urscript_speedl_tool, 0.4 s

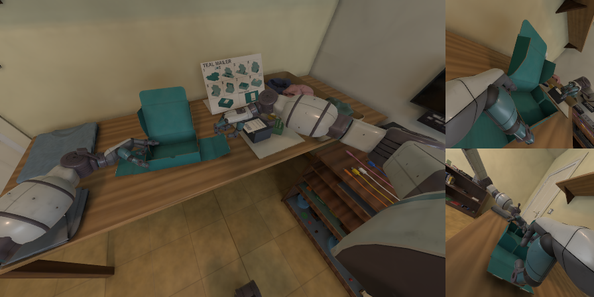R 2 499 517, -46 88 -10, -86 -47 -19, 21, tips 24 29 133, 26 87 135, 9 55 93. L -332 528 430, 94 34 -5, -4 -4 -100, 78, tips 22 7 153, 21 -130 152, 8 -55 93. Base. Camera 591, 0 75 66, 100 0 0

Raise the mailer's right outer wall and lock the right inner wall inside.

speedl(in_tool([-0.008, -0.113, 0.121, 0.42, 0.00, -0.03]), a=5) # right
rq_move(210) # right
set_thumb([0.000, 0.000, 0.000]) # right
set_index([0.000, 0.000, 0.000]) # right
set_middle([0.000, 0.000, 0.000]) # right
speedl(in_tool([0.000, 0.000, 0.000, 0.00, 0.00, 0.00]), a=5) # left
rq_move(119) # left
set_thumb([0.000, 0.000, 0.000]) # left
set_index([0.002, 0.001, 0.002]) # left
set_middle([0.000, 0.000, 0.000]) # left
set_base([0.000, 0.000, 0.000])
